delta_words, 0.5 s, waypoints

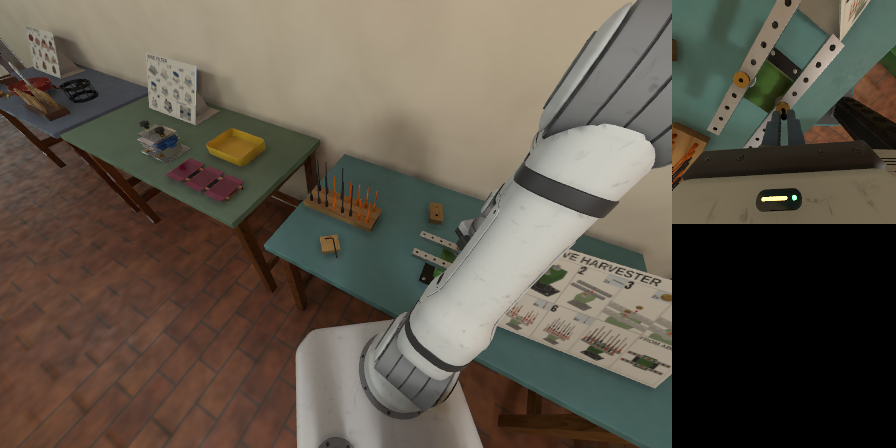R 362 614 352, 0 100 0, 22 0 -98, 9. Base. Camera 808, 0 79 62, 100 0 0

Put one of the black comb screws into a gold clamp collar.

R left 5 down 17 away 1 close 9 B500500500
